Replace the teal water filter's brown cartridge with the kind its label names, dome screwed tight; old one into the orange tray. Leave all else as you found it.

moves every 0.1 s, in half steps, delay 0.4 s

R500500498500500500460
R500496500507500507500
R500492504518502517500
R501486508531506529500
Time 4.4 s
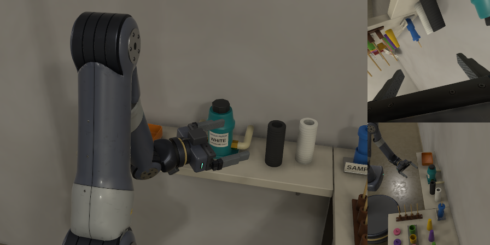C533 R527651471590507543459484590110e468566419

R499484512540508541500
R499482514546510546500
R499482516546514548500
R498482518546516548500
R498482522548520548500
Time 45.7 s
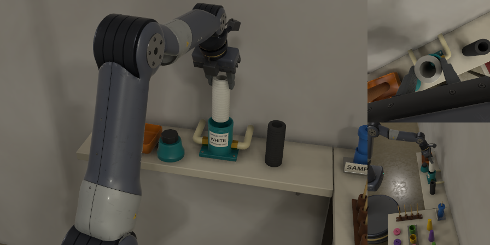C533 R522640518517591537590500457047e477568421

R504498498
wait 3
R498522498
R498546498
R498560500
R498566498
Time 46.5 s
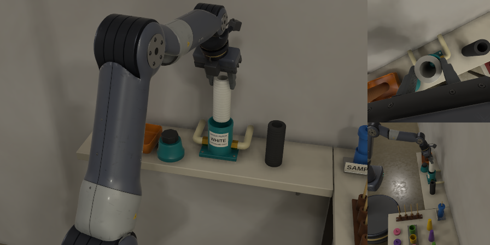C533 R523640518517591537590500457047e477568421

R498560498
R500554498
R500548498
R500542498
R500534498
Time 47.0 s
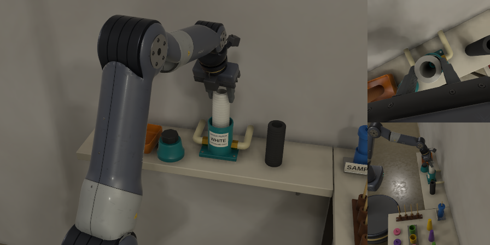C533 R522654518517591536590500457047e478570425

R500524498
hold
R500504496
hold
hold
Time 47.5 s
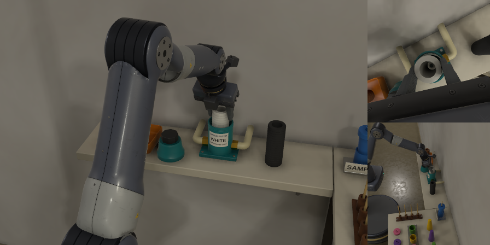C533 R522665518517591536590500457047e480573428

R500504498500500502517
hold
hold
hold
hold
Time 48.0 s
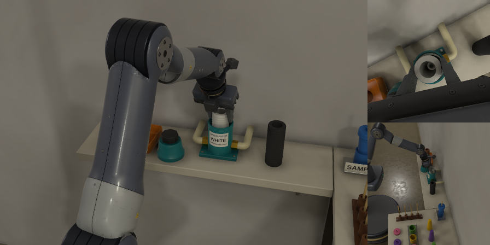C533 R522666518518591537590500457048e480573428

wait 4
R498498498
hold
hold
hold
R497478488498494498500
R490456479494488497506
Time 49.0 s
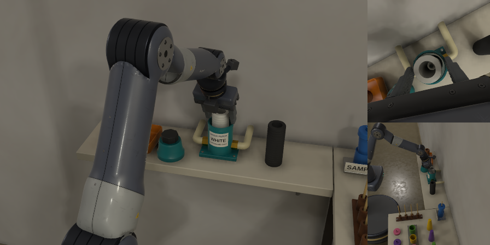C533 R522667518517591537590501457064e480573428

R480442474492480497500
R470442477490472495500
R461458485488468495500
R451480496486468497500
R448496503486466499500
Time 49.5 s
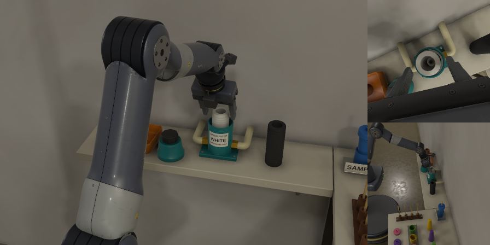C533 R519659515516592535594497465070e478570424

R450500504486466499500
R450500504486468499500
R448500505486468499500
R448500503486466499500
R450500502486466499500
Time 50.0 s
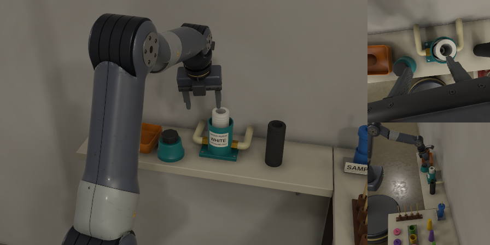C533 R507654514509596527600492496070e474569423

R456504502488466499500
R460510502488466499500
R466514501488466499500
R472518501488466499500
R478526500490466499500
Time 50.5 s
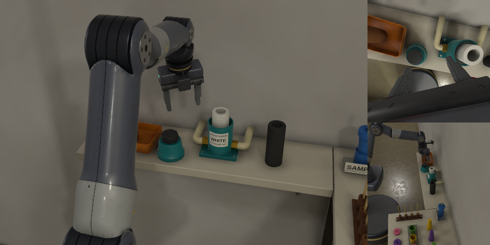C533 R493654515503599516595493529070e471571427

R484530499490468499500
R490538497490466501500
R494538497492468501500
R498534496494474501500
R500522496496482500500
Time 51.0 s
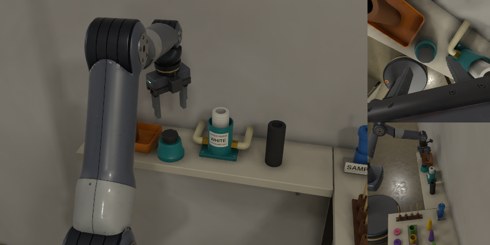C533 R486661516501600505581496558070e470574434

R500510498
R500502498500498500500
hold
hold
R502512498500500500492
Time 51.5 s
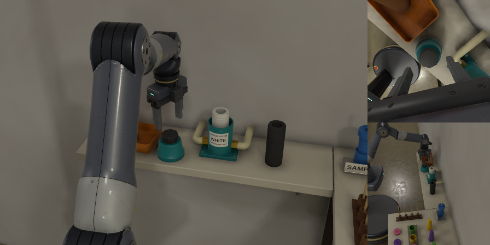C533 R485668515500600500568501574070e470577438

R502528496
R502540496
R502540496
R504536498
R502528498
R502516498
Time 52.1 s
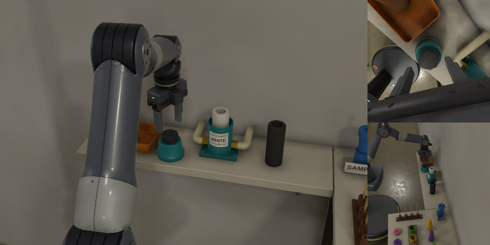C533 R485672515500600500567501574062e470578439

hold
hold
R500498498502500500476
hold
hold
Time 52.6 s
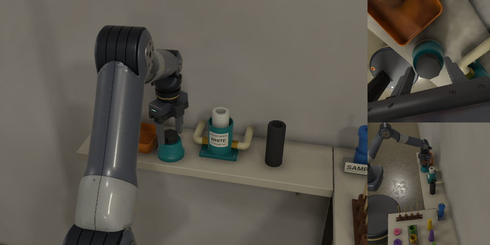C533 R485681515500600500567501574062e471580442

hold
hold
hold
hold
hold
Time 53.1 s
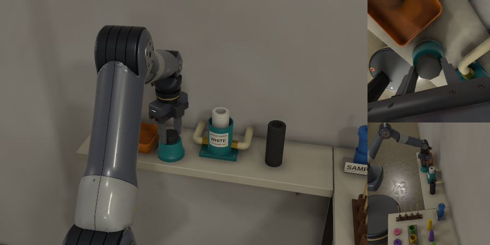C533 R485680515500600500567500574048e471580442

R500482496500492500500
R500464496500484500500
R500444498500476500500
R502432498500468500500
R502422498500464500500
R500424496500464498500
R500424496500464498500
R502426498500464500500
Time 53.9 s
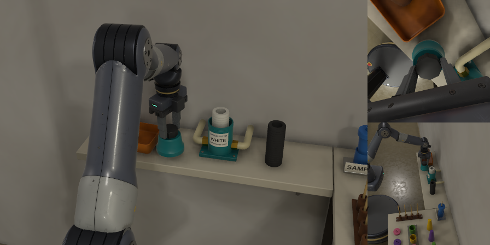C533 R485672515500600500556500583048e470577438

R510430499500464500500
R518436498500464500500
R530450499500464500500
R542460500500464500500
R556472501500466500500
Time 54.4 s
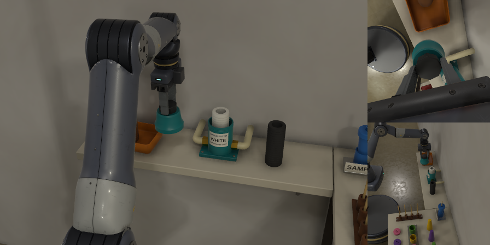C533 R485654515500600500528500596048e469574434

R568482500502466500500
R576488501502464500500
R580490501500462500500
R581492503500464498500
R576496501500464498500
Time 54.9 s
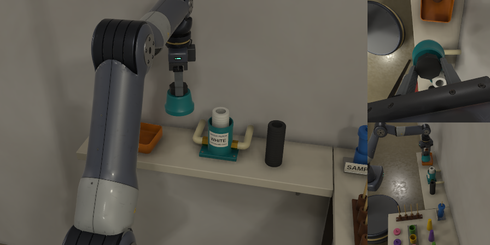C533 R497641516500600500491500600048e475575434

R558510501500464498500
R540526500500464500500
R520542500502464500500
R508550499502468500500
R502544496500474498500
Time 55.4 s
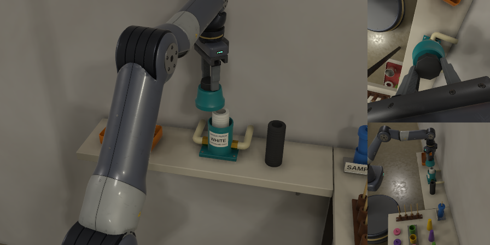C533 R518639517500600500458500591048e484582439

R500530496500482498500
R498514498
R500502498
hold
R500498498500500502500
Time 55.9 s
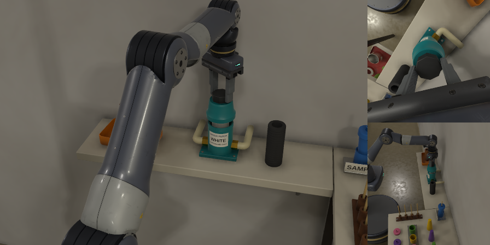C533 R522651517500600500434500575048e486583440

hold
hold
R500502498
R500506498
R500508498
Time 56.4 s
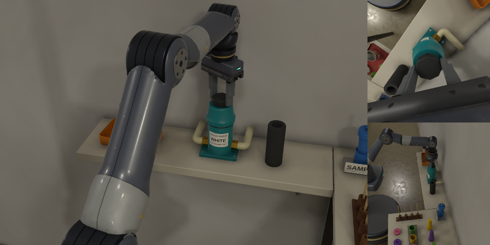C533 R522652517499600500432500573048e486583441

R500506498
R500508498
R500508498
R500506498
R500502496
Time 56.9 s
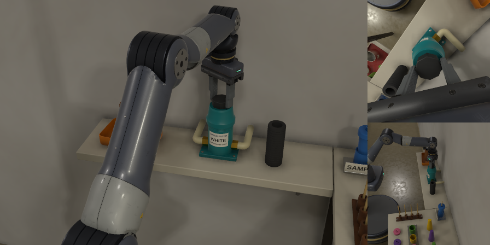C533 R522654517500600500432500573048e486584441

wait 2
R500502496500526500500
R500502496500556500500
R500502496500584500500
R500502496500602500500
R500502496500612502500
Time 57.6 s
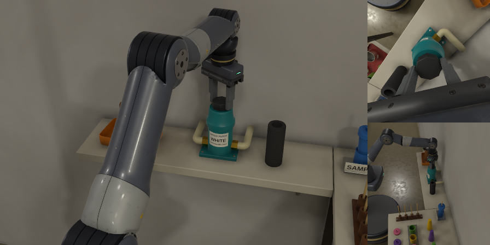C533 R522655518500600500434500575048e486584441

R500502496500612502500
R500502498500612502500
R500502498500614502500
R500502498500614502500
R500502498500612502500
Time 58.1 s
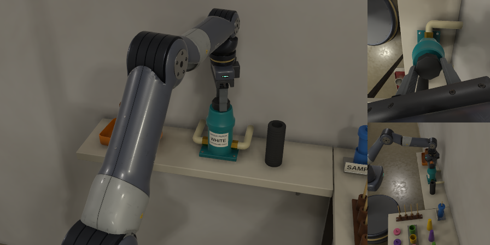C533 R522655517500600500513500599048e486584441

R500502500500610502500
R500502500500612502500
R500502500502614502500
R502502500502612502500
R502502500502614502500
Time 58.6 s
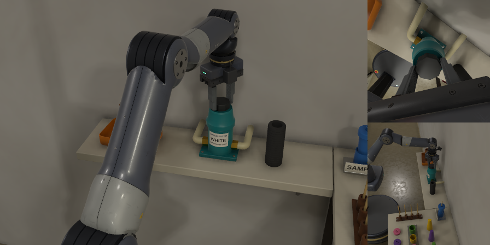C533 R522656517500600500588500548048e486584441

R502502500502612502500
R504500500502610502500
R504500500502614502500
R504500498502614502500
R504500498504612502500
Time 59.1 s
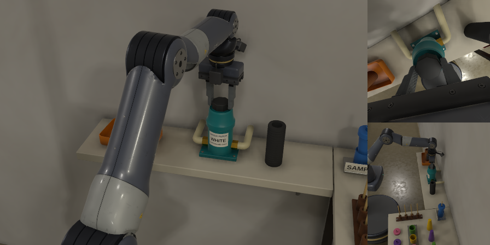C533 R521656517501600499580499440048e486584441

R504500498504612502500
R506500495504610502500
R506500495504594500500
R504500496502572498500
R504500496502542498500
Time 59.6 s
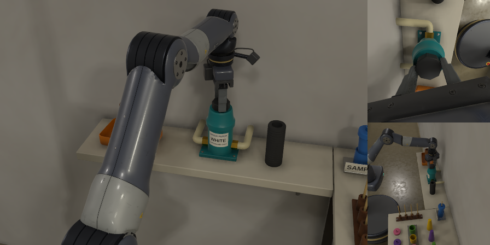C533 R521656517500600499500499400048e486584441

hold
hold
R503500494502502498511
hold
hold
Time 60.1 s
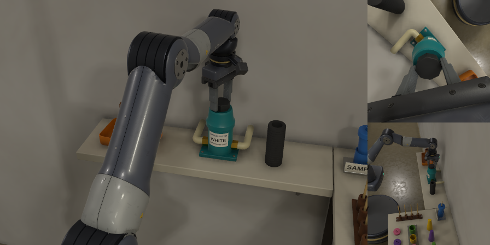C533 R521656518499600500432499426048e486584441

hold
R500498498500496500500
R500498498500472500500
R500498498500446500500
R500498498500418498500
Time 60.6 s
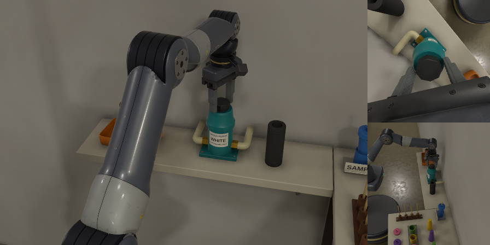C533 R522656517500600500432500427059e486584441

R500498498500400498500
R500498498500390500500
R500498498500388500500
R502498498500388500500
R500498498500390498500
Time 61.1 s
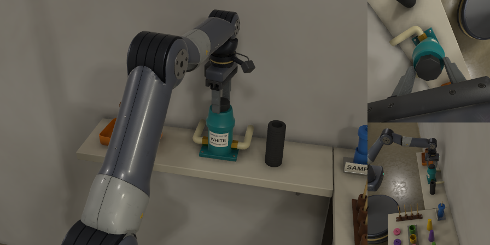C533 R522656517500600500472500404059e486584441

R500500498502390498500
R500498496502390500500
R500498496500390500500
R500498498500390498500
R500498498500386498500
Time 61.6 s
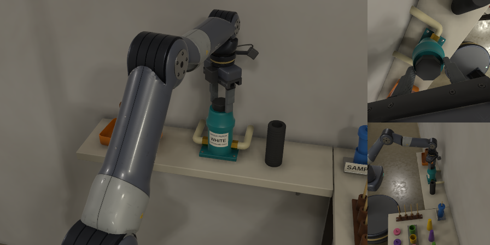C533 R522656517500600500569500428059e486584441

R500498496500390498500
R500498498500390500500
R500498498500388500500
R500500498500390498500
R500498498500388498500
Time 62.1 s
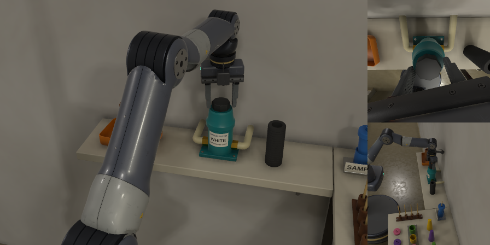C533 R522656517500600500597500522059e486584441

R500498498500388498500
R500498496500390500500
R500498496500390500500
R500498498502394500500
R500498498502408498500
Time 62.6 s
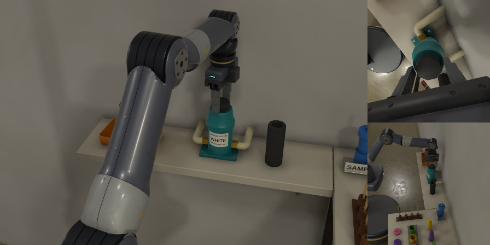C533 R522656517500600500539500592059e486584441

R500498498500430498500
R500498498500462500500
R500498498500486500500
hold
R500498498500500500479
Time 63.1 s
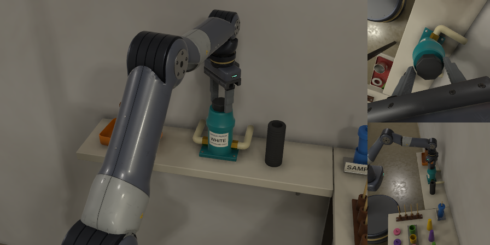C533 R522656517500600500446500584059e486584441

hold
hold
hold
R502498496500506500490
R502498496500528500490
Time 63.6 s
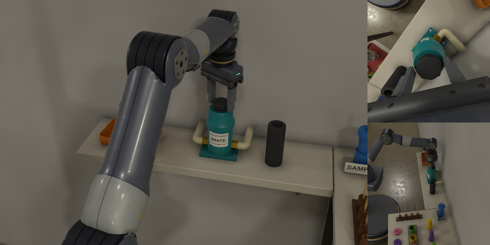C533 R522656517500600500432500573057e486584441

R502500496500554500500
R502500496500582500500
R502500496500602502500
R502500496500610502500
R502500496500612502500
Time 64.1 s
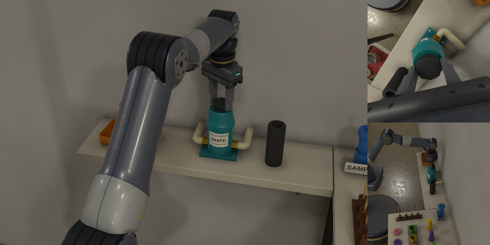C533 R522656517500600500443500582048e486584441

R502500496500614500500
R502500496500612500500
R502500496500610500500
R502500496500612500500
R502500496500614502500
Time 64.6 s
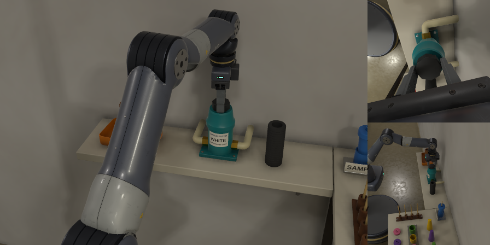C533 R522656517500600500534500594048e486584441

R502500496500614502500
R502500498500612502500
R502500498500612502500
R502500498500612502500
R502500498502612502500
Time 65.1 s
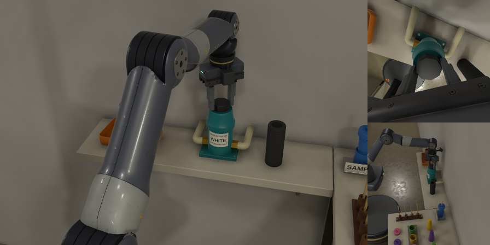C533 R521656517500600500598500519048e486584441

R502500496502614502500
R502500496502612502500
R502500496502612502500
R502500496502614502500
R502500496504614502500
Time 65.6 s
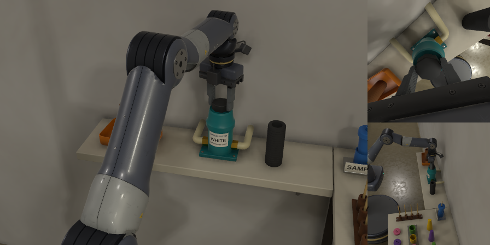C533 R521657517501600499574499432048e486584441

R504500496504610502500
R504500496502594500500
R504500496502572500500
R504500496502542500500
hold
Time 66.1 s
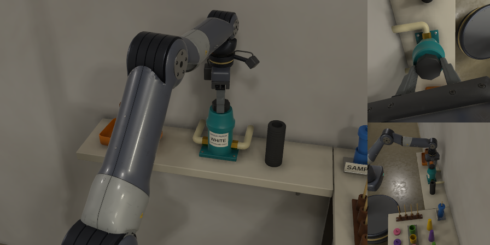C533 R521657517500600499469499405048e486584441

hold
R502500496500502498511
hold
hold
hold
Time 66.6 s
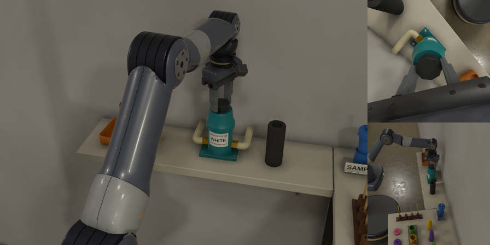C533 R521657517499600500432499427048e486584441

R500498498500496500500
R500498498500480500500
R500498498502458500500
R500498498502428498500
R500498496500406498500
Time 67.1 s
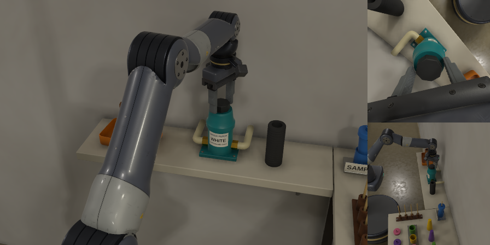C533 R522657517500600500432500427059e486584441

R500498498500396500500
R500498498500394500500
R500498498500396498500
R500498498500392498500
R500498498500394500500
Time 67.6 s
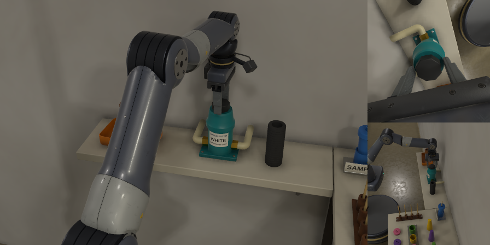C533 R522657517500600500486500401059e486584441

R500498496500394500500
R500498496500392500500
R500498498500392500500
R502498498500394498500
R500498498502394498500
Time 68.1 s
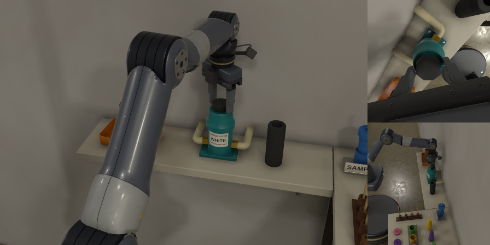C533 R522657517500600500568500426059e486584441

R500498498500394500500
R500498498500392500500
R500500496500392498500
R500498496500398498500
R500498498500420500500
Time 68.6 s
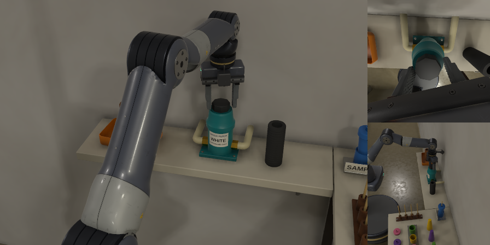C533 R522657517500600500596500527059e486584441

R500498498500444500500
R500498498500470500500
hold
hold
R500498496502500500479
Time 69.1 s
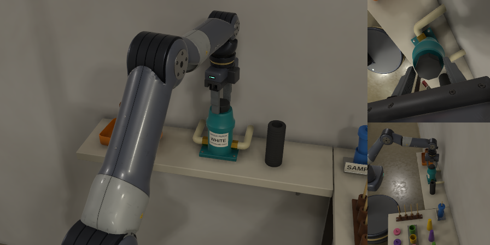C533 R522657517500600500545500589059e486584441

hold
hold
hold
R500498496500504500490
R500498496500520500490
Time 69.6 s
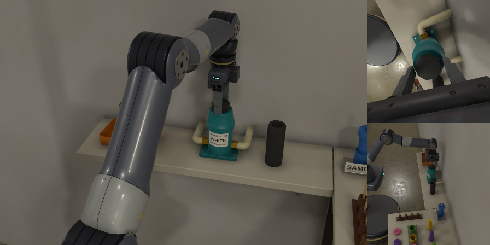C533 R522657517500600500532500595050e486584441

R500498496500542500500
R500498498500572500500
R500498498500596502500
R500498498500608502500
R500498498500606502500
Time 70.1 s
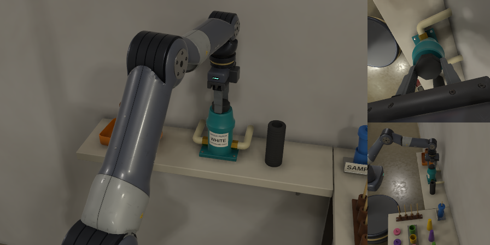C533 R522657517500600500542500591048e486584441

R500498498500608502500
R502498498500608502500
R502498498500606504500
R502498498500608504500
R502500498502606504500
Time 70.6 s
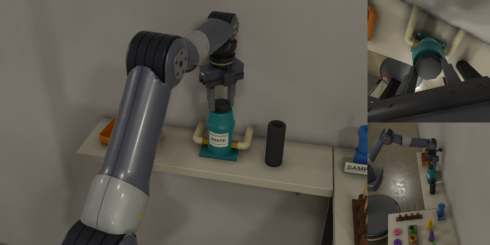C533 R522657517501600500597499524048e486584441

R502500498502606504500
R502500498502608504500
R504500498502606504500
R504500498504608502500
R504500498504608502500
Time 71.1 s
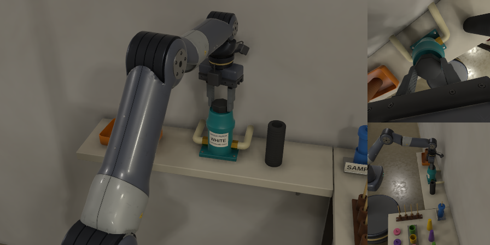C533 R521657517501600499572499431048e486584441

R504500496504608502500
R504500496504602500500
R504500496502586500500
R504500496502560498500
R502500496502536500500
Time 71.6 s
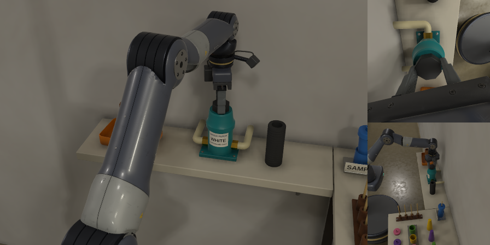C533 R521657517500600499482499402048e486585442

R502500496500518500500
hold
R500500498
R500500498500504500516
hold
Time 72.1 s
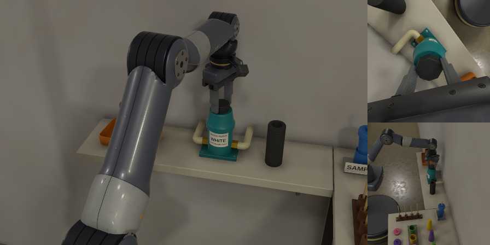C533 R522657517500600500434500425049e486584441

hold
hold
R500492498500502500540
R500472498500500500540
R497450494502500500537
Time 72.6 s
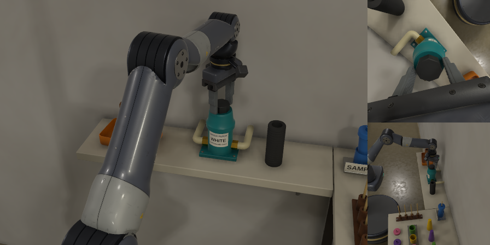C533 R522658517500600500432500426064e486584441

R492430479508494495500
R482420459513488491500
R475430444519482486500
R470446434525480484500
R468452431525478484500
